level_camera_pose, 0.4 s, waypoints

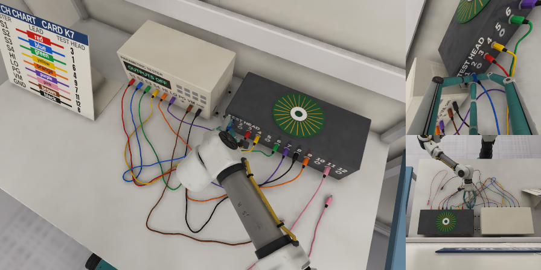R 81 656 361, 32 63 71, -26 78 -57, 12, tips 0 -7 196, 12 9 199, -13 8 199. Base. Camera 724, 0 89 45, 100 0 0
R520664340532563571474578443012t500500500i500500500m500500500 B500500500

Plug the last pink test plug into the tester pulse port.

R527658327533564569472577442034t500484502i508503500m492504500
